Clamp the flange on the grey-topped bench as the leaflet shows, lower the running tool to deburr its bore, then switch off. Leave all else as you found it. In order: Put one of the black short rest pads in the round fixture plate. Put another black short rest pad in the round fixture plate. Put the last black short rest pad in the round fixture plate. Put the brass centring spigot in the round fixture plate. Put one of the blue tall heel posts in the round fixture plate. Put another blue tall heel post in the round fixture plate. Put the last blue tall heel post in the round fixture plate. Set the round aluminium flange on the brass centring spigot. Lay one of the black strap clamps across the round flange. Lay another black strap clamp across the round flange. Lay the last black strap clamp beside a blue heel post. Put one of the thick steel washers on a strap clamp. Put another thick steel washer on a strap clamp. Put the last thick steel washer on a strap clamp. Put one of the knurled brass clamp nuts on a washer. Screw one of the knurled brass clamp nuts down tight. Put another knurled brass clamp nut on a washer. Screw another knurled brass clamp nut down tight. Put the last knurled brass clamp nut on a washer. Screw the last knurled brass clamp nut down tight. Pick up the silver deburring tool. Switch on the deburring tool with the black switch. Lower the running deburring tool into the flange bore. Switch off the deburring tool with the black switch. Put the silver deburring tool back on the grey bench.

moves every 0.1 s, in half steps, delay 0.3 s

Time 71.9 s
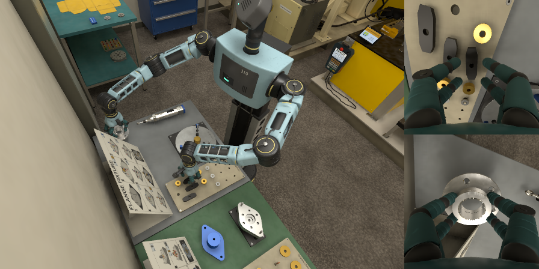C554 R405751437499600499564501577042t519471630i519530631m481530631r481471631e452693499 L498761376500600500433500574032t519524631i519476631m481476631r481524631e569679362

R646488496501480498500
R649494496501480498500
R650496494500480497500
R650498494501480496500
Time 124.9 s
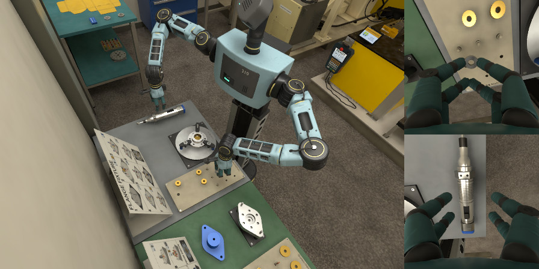C554 R452746479500600500458500591059t519462631i519538631m481537631r481462631e464664550 L534747383500600500477500597014t519514630i519484631m481491629r481502627e598668353

L458500647502484501500i500526487m500520489r500484490
L458500647502484501500t500483492i500527486m500520488r500483489
L458498647502484501500i500528485m500521488r500482489
L458498647502484501500t500482492i500529484m500523487r500481488
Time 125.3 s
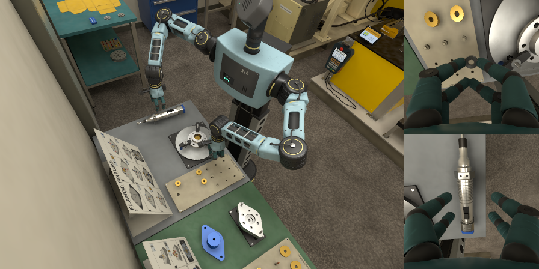C554 R452746479500600500458500591059t519462631i519538631m481537631r481462631e464664550 L527746404501600499469501595013t519514630i519484631m481491629r481502627e580671357

L460498646502482501500t500481491i500531483m500524486r500480487
L459500643502484501500i500532482m500525485r500479486
L463506636502484501500t500480490i500533481m500525484r500478485
L466514622500486503500t500479489i500533480m500526483r500477484
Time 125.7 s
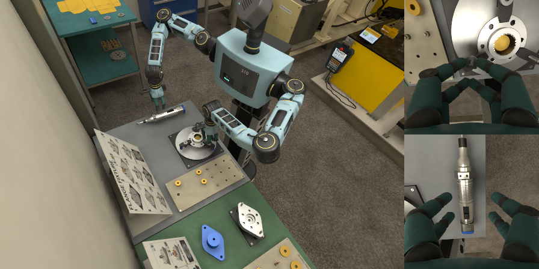C554 R452746479500600500458500591059t519462631i519538631m481537631r481462631e464664550 L520746427501600499461501592013t519514630i519484631m481491629r481501627e560676367

L475528596500488503500i500534479m500527482r500476483
L482540563t500478489i500535478m500528481r500476482
L492540535502494501500
L497528513
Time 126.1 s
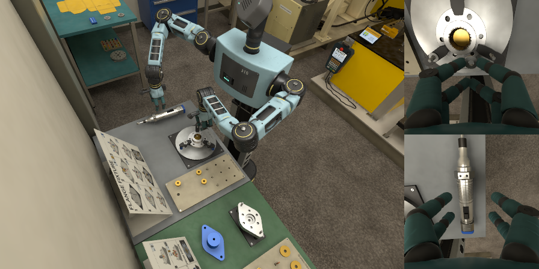C554 R451746479500600500458500591059t519462631i519538631m481537631r481462631e464664550 L514747447501600499453501588013t519513630i519484631m481491629r481501627e547681382

hold
hold
hold
hold
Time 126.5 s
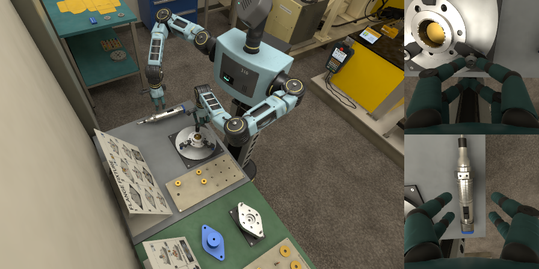C554 R452746479500600500458500591059t519462631i519538631m481537631r481462631e464664549 L512753453501600499450501587013t519513630i519484631m481491629r481501627e545684386

L503502500500500503500
hold
L503506500
L503508500502500501500
L503510500
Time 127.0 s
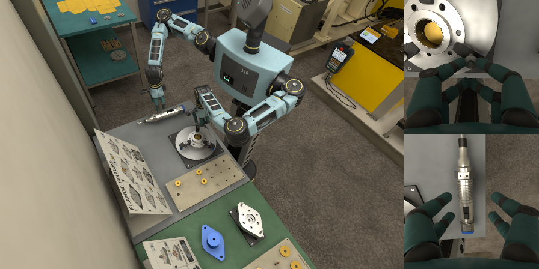C554 R452746479500600500458500591059t519462631i519538631m481537631r481462631e464664550 L512753453500600500450500587013t519513630i519484631m481491629r481501627e545684386

L503510500
L503508500
hold
hold
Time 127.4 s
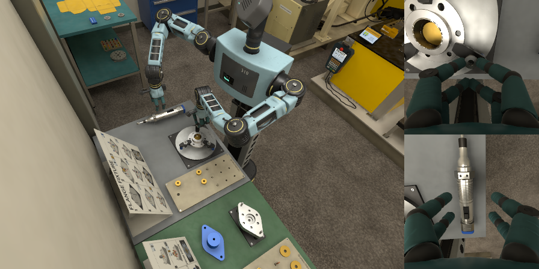C554 R452746479500600500458500591059t519462631i519538631m481537631r481462631e464664550 L512754453500600500450500587013t519513630i519484631m481491629r481501627e545684386

hold
hold
L503504500t500489495i500520491m500515492r500487492
L503508500t500499500i500499500m500499500r500499500
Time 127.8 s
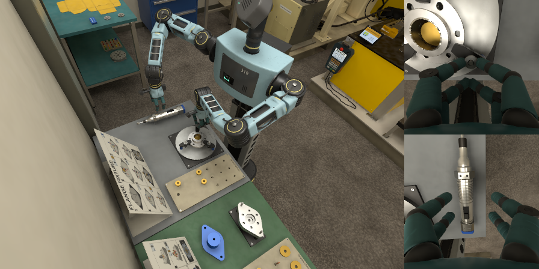C554 R452746479500600500458500591059t519462631i519538631m481537631r481462631e464664550 L512755453500600500450499587013t519513630i519484631m481491629r481501627e545685386

L503510500t500502500i500498500m500498500r500502500
L503510500t500504500i500496500m500496500r500504500
L503508500t500508500i500494499m500492500r500514501
L503500500t500509501i500493500m500491501r500516503
L503468497500498500500t500505501i500497500m500492501r500515503
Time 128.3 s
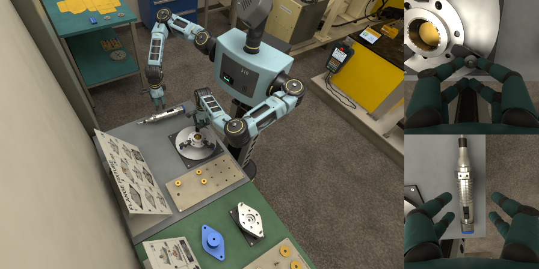C554 R452746479500600500458500591059t519462631i519538631m481537631r481462631e464664550 L512757453500600500450499587018t519516630i519481631m481488630r481503627e545685386

L503436490500494500500m500495501r500510502
L502426460500486500500m500497501r500506501
L500436425500476500500r500504501
L498460392500468500500
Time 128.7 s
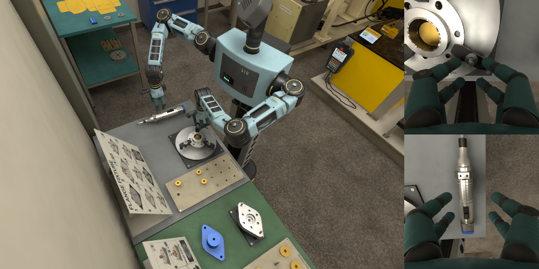C554 R452746479500600500458500591059t519462631i519538631m481537631r481462631e464664550 L512754453500600501449499586030t519523631i519477631m481480630r481518630e545684385

L499478372500464500500m500499500
L499490364498462499500
L498496361498462499500
L498498361498462499500
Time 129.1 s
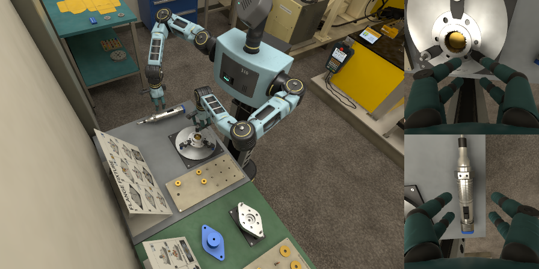C554 R452746479500600500458500591059t519462631i519538631m481537631r481462631e464664550 L511746440499600501438499578030t519523631i519477631m481478631r481522631e552679375

L500500359500462500500
L500500359500462500500
L500500359500462500500
L498506361497462500500
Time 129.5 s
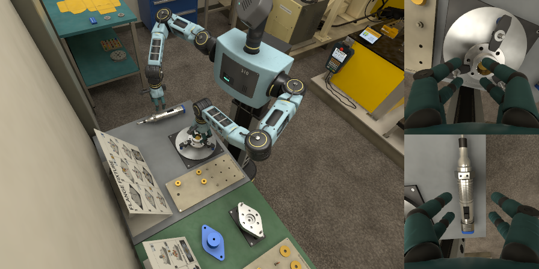C554 R452746479500600500458500591059t519462631i519538631m481537631r481462631e464664550 L511746418500600501423499564030t519523631i519477631m481478631r481522631e564677365

L499518367497462500500
L501544386497464500500
L502568410498466499500
L502580442500470500500
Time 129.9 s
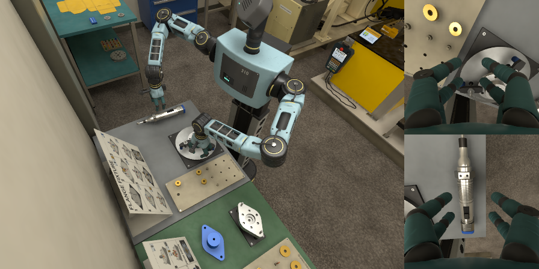C554 R452746479500600500458500591059t519462631i519538631m481537631r481462631e464664550 L510746397499600501412499547030t519523631i519477631m481478631r481522631e575676359

L501578467500476500500e499530507
L501556486499484502500e495520506
L503532497
hold
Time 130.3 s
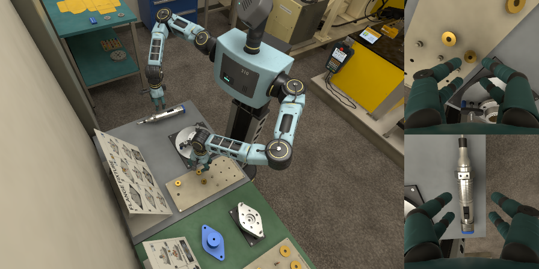C554 R452746479500600500458500591059t519462631i519538631m481537631r481462631e464664550 L510757385500600501405500532030t519523631i519477631m481478631r481522631e578680359

hold
L503502500
hold
L503502500t500495500i500504500m500505500r500496500
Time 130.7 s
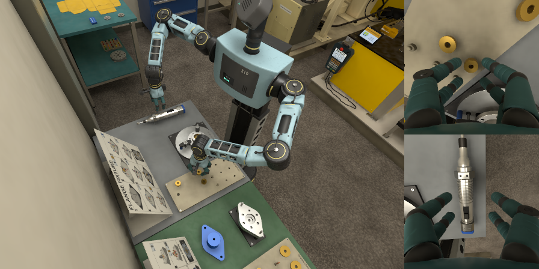C554 R452746479500600500458500591059t519462631i519538631m481537631r481462631e464664550 L510761385500600500404500528030t519523631i519477631m481478631r481522631e578681359

L503514500
L506528499500498500500t500495500i500504500r500495500
L506536499t500499500i500501500m500501500r500499500
L504534501t500494498i500509497m500508497r500491497
L503522500t500499500i500503500m500501500r500499500
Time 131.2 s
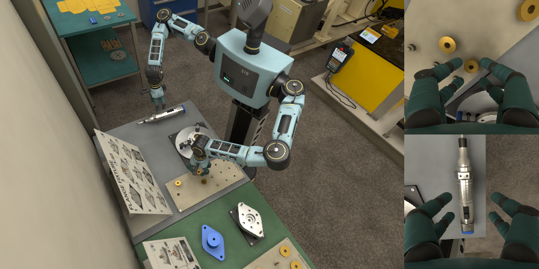C554 R452746479500600500458500591059t519462631i519538631m481537631r481462631e464664550 L510762385500600500404500528023t519519631i519480631m481481631r481519631e578682359

Lt500495499i500507498m500508498r500492498
L503504500t500502501i500497501m500497501r500503501
Li500498501m500498501r500502501
hold
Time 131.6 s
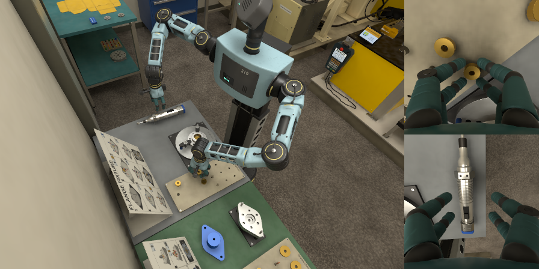C554 R452746479500600500458500591059t519462631i519538631m481537631r481462631e464664550 L510767385500600500404500528014t519515630i519485630m481485630r481514630e577684360

hold
Lt500495500i500504500m500504500r500496500
Li500504500m500504500r500496500
Lm500504500r500496500
Lt499495500i500504500m500504500r500496500
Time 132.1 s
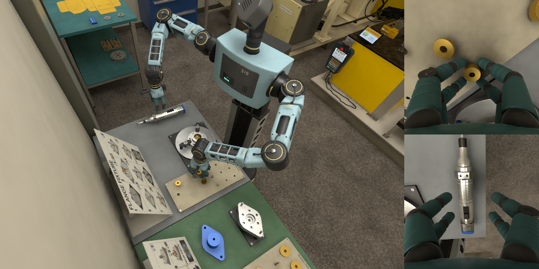C554 R452746479500600500458500591059t519462631i519538631m481537631r481462631e464664550 L510768385500600500404500528016t519516631i519484631m481484631r481516631e577684360

Lt499495500i500504500m500504500r500496500
Lt500495500i500504500m500504500r500496500
Lt500495500i500504500m500504500r500496500
Li500504500m500505500r500498500
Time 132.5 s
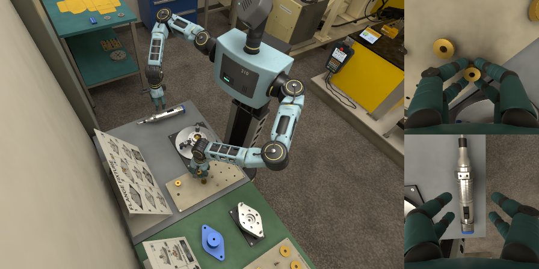C554 R452746479500600500458500591059t519462631i519538631m481537631r481462631e464664550 L510768385500600500404500528005t518509631i519489631m481489631r481511631e577684360

Li500499500m500505500r500501500
Li500501499m500502499r500499499
Lt500495497i500507497m500507496r500492497
Lt500491495i500514494m500512493r500486494
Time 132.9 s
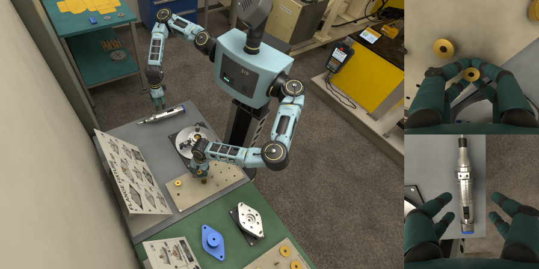C554 R452746479500600500458500591059t519462631i519538631m481537631r481462631e464664550 L510767385500600500404500528000t519506632i519491631m481491632r481509631e577684360

L502496501t500489494i500517492m500516492r500483492
L502480501500494500500
L503458503500484500500
L502430507500466500500
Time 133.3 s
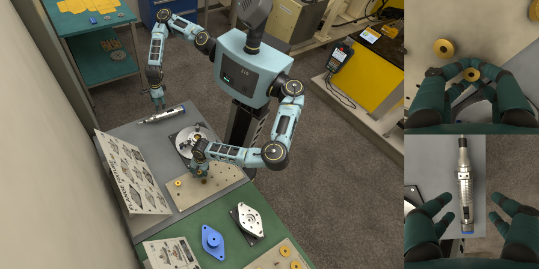C554 R452746479500600500458500591059t519462631i519538631m481537631r481462631e464664550 L510768385500600500404500528000t519504630i519492630m481494630r481506630e577684360

L502408517500448500500m500510495
L501398543500428500500
L501400574500414500500
L500426609500406500500
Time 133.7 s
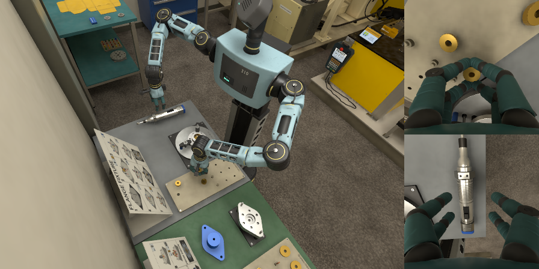C554 R452746479500600500458500591059t519462631i519538631m481537631r481462631e464664550 L510759386499600500401499514000t520504630i519492630m481497629r481503629e578681359

L500456635501402498500
L497480651501400498500
L498490656501400498500e417524550
L498494659500400500500
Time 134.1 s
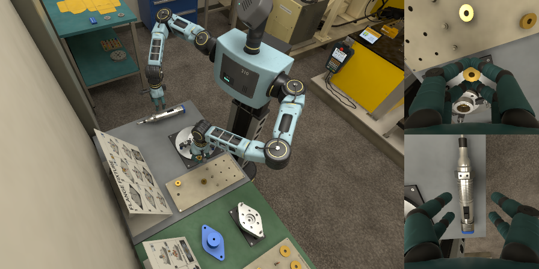C554 R452746479500600500458500591059t519462631i519538631m481537631r481462631e464664550 L510747399499600500405499468000t520504630i519492630m481497629r481503629e574679360

L499496658502400501500
L500498653502404501500
L501500643502410501500
L499506627502420501500
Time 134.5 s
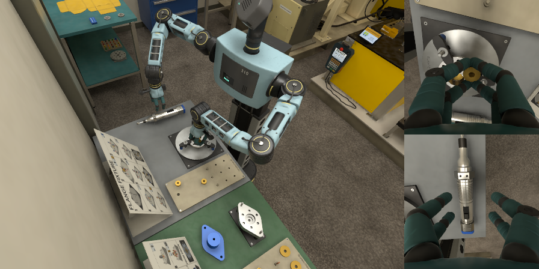C554 R451746479500600500458500591059t519462631i519538631m481537631r481462631e464664550 L508746423500600499434499425000t520504630i519492630m481497629r481503629e561683368

L500512607502430501500
L500522581502442501500
L501528555502454501500
L503526531
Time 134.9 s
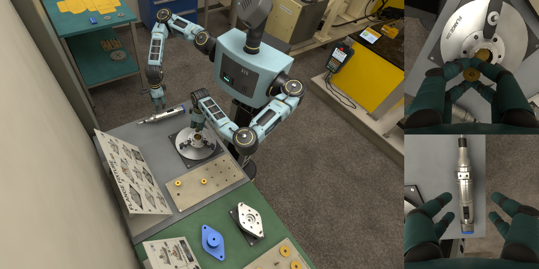C554 R452746479500600500458500591059t519462631i519538631m481537631r481462631e464664550 L508747443500600499473499404000t520504630i519492630m481497629r481503629e551689380

hold
L503506505502494501500
hold
hold
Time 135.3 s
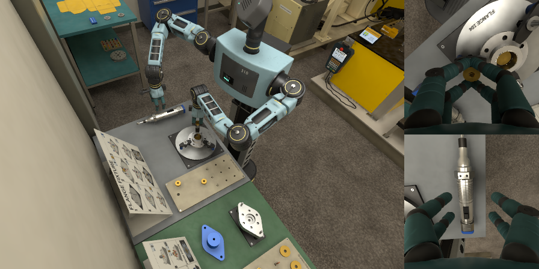C554 R452746479500600500458500591059t519462631i519538631m481537631r481462631e464664550 L508750450500600499492499400000t520504630i519492630m481497629r481503629e549693386

hold
L503502500
L503504500
L503510500
L504514501
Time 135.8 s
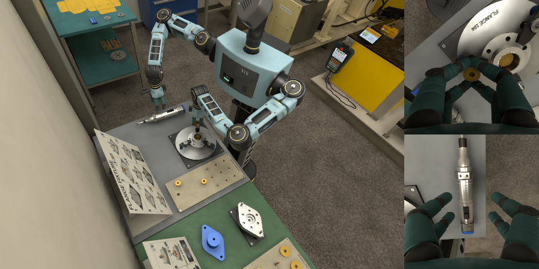C554 R452746479500600500458500591059t519462631i519538631m481537631r481462631e464664550 L508751451500600500493500400000t520504630i519492630m481497629r481503629e549693386

L504522501
L504524501500508500500
L503520500500544500500
L503512500500586500500
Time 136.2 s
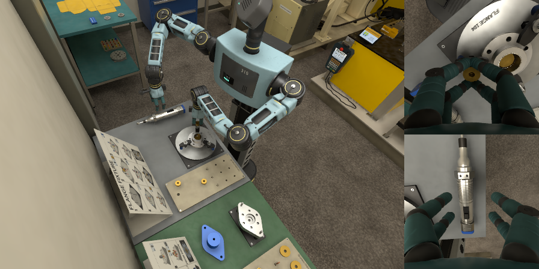C554 R452746479500600500458500591059t519462631i519538631m481537631r481462631e464664550 L508752451500600500493500400000t520504630i519492630m481497629r481503629e549694386

L503504500500620500500
L506500499500638500500
L506498499500646500500
L504498498500648500500
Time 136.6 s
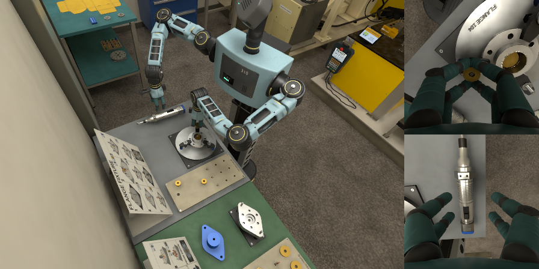C554 R451746479500600500458500591059t519462631i519538631m481537631r481462631e464664550 L508756451500600500469500405000t520504630i519492630m481497629r481504629e548692386

L504500498500650500500
L504498498500650500500
L504498498502650501500
L503498497500648500500
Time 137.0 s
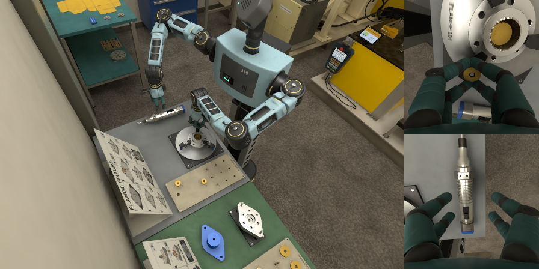C554 R451746479500600500458500591059t519462631i519538631m481537631r481462631e464664550 L508756451500600500412500452000t520504630i519493630m481498629r481504629e546687386

L503500497500648500500
L501500498500648500500
L501498498502650501500
L501498498502650501500
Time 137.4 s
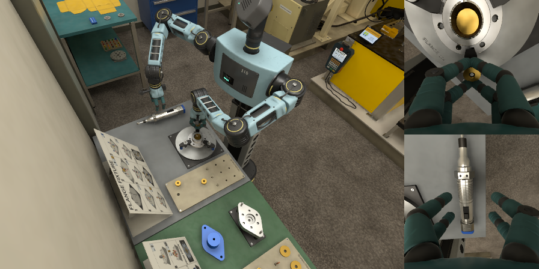C554 R452746479500600500458500591059t519462631i519538631m481537631r481462631e464664550 L508756451500600500404500529000t520504630i519493630m481498629r481504629e544682386

L501498498502650501500
L501500498500648500500
L501500498500648500500
L500500500500648500500
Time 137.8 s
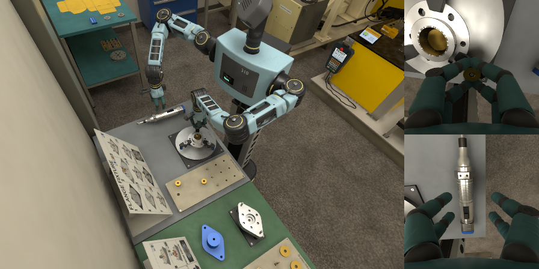C554 R452746479500600500458500591059t519462631i519538631m481537631r481462631e464664550 L508756450500600500453500588000t520504630i519492630m481497629r481504629e543678386

L502500501500650500500
L502500501500650500500
L502500501500650500500
L502498501500648500500
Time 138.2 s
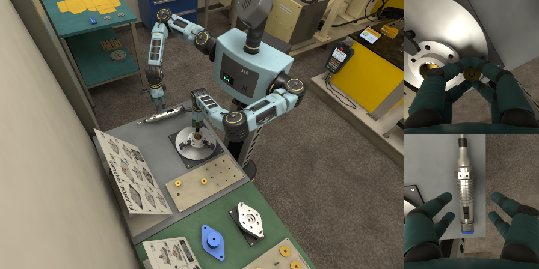C554 R452746479500600500458500591059t519462631i519538631m481537631r481462631e464664550 L508756450500600500528500596000t520504630i519493630m481498629r481504629e542675387

L502498501500650500500
L502500501500650500500
L503500503500650500500
L503500503500648500500
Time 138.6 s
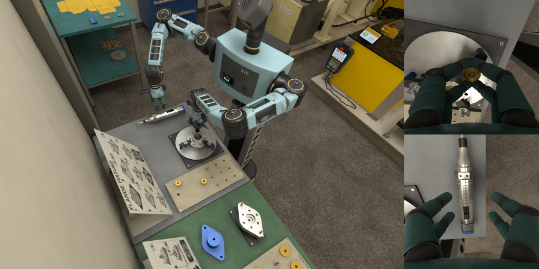C554 R452746479500600500458500591059t519462631i519538631m481537631r481462631e464664550 L508756450500600500583500556000t520504630i519492630m481497629r481504629e541672388

L503500503500648500500
L504500501500642500500
L504500501500606500500
L504500501500564500500
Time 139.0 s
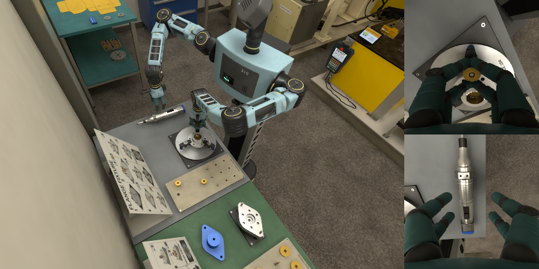C554 R452746479500600500458500591059t519462631i519538631m481537631r481462631e464664550 L507756450500600500596500472000t520504630i519492630m481497629r481504629e540670389

hold
hold
hold
hold
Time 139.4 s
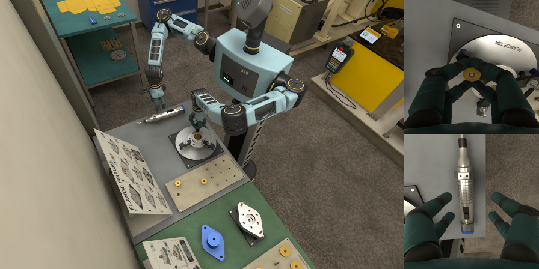C554 R451746479500600500458500591059t519462631i519538631m481537631r481462631e464664550 L507756451500600500567500426000t520504630i519492630m481497629r481504629e540668389

L504498501500498500500i500514493r500489494
L504498501500496500500t499496498i500509496m500505497r500494497
Lt499505500i500500499m500495500r500503500
L504500501500488500500t499510501i500493501m500488502r500510502
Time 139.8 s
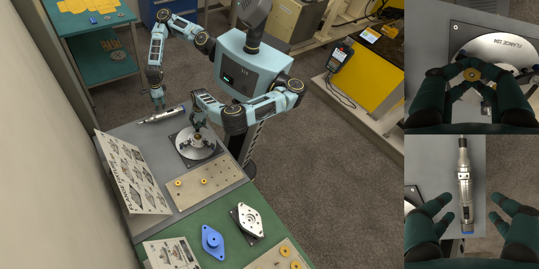C554 R451746479500600500458500591059t519462631i519538631m481537631r481462631e464664550 L507756451500600500565500424000t520504630i519492630m481497629r481504629e540668389

L504500501500454500500t499511501i500493501m500487503r500512502
L504498501500412500500t499511501i500492501m500487503r500512502
L504498501500378500500m500490502r500510502
L503498500500358500500t500501500i500498500m500497500r500504500
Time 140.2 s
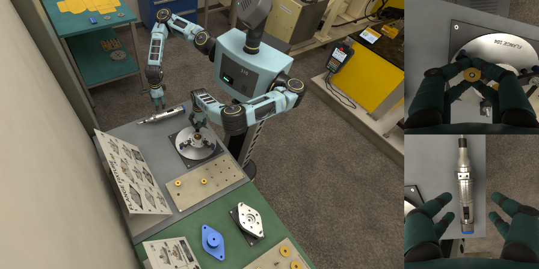C554 R451746479500600500458500591059t519462631i519538631m481537631r481462631e464664550 L508756451500600500570500429007t519512631i519489631m481490630r481510630e540669389

L503498500500350500500m500501500r500499500
L503498500500348500500t500498500
L503498500499348502500
L504500498499348502500
